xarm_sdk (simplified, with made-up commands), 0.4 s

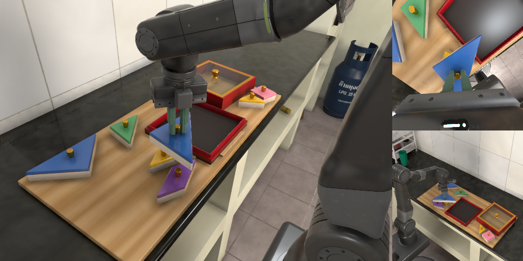R 447 -30 139, 0 1 -100, -58 -81 0, 15. Base. Camera 131 382 521, 43 -67 -60, -81 -58 6
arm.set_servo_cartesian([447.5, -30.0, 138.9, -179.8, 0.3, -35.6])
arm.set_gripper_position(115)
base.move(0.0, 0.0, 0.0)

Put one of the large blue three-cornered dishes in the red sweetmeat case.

arm.set_servo_cartesian([436.9, -134.4, 124.0, -180.2, -0.1, -57.6])
arm.set_gripper_position(0)
base.move(0.0, 0.2, 0.0)
